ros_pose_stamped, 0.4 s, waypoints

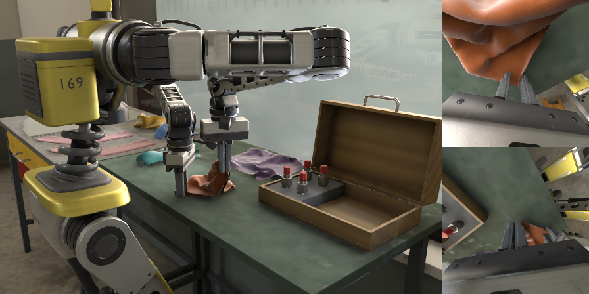R 275 -122 867, 0 0 -100, -91 41 0, 2. L 232 11 773, 1 2 -100, -77 -64 -2, 21. Base. Camera -343 -896 1207, 59 76 -28, 78 -62 -1
right_pose: {position: {x: 0.2751, y: -0.1219, z: 0.8666}, orientation: {x: -0.542, y: 0.840, z: 0.001, w: 0.001}}
right_gripper: {position: 0.0024}
left_pose: {position: {x: 0.2322, y: 0.0107, z: 0.7731}, orientation: {x: -0.906, y: 0.424, z: -0.002, w: 0.012}}
left_gripper: {position: 0.0212}
base: {forward: 0.0000, left: 0.0000, turn_left: 0.000}

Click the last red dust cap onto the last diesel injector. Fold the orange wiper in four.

right_pose: {position: {x: 0.2751, y: -0.1219, z: 0.8666}, orientation: {x: -0.543, y: 0.840, z: 0.001, w: 0.001}}
right_gripper: {position: 0.0000}
left_pose: {position: {x: 0.2372, y: 0.0159, z: 0.7712}, orientation: {x: -0.905, y: 0.424, z: -0.003, w: 0.012}}
left_gripper: {position: 0.0103}
base: {forward: -0.0001, left: 0.0000, turn_left: 0.000}
